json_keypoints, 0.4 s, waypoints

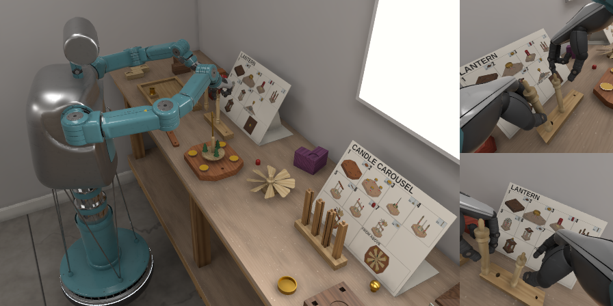R 633 86 182, -10 37 -93, 97 26 0, 22, tips 15 21 124, 15 73 126, 6 44 74. L 587 187 164, -3 -38 -93, -100 8 0, 4, tips 15 -33 124, 16 -60 126, 7 -44 63. Base. Camera 298 -1543 1084, 18 79 -59, 97 -22 0
{"right": {"points": [644.3, 42.3, 293.3, 612.3, 80.7, 182.2, 652.8, 91.5, 182.2], "thumb": [15.1, 21.2, 124.5], "index": [15.5, 72.6, 125.5], "middle": [6.4, 43.7, 73.8]}, "left": {"points": [590.9, 231.9, 275.3, 574.7, 187.5, 164.3, 598.7, 185.5, 164.3], "thumb": [15.2, -32.9, 124.0], "index": [15.5, -59.9, 125.6], "middle": [6.5, -44.2, 63.4]}, "base": [0.0, 0.0, 0.000]}

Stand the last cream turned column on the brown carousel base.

{"right": {"points": [637.1, 67.5, 227.7, 605.0, 105.8, 116.6, 645.6, 116.7, 116.6], "thumb": [15.2, 21.2, 124.5], "index": [14.6, 72.3, 125.5], "middle": [6.4, 43.8, 74.0]}, "left": {"points": [591.0, 232.1, 275.3, 576.8, 187.6, 164.4, 596.7, 185.9, 164.3], "thumb": [16.2, -46.1, 119.7], "index": [17.7, -47.2, 120.8], "middle": [6.4, -44.1, 63.2]}}
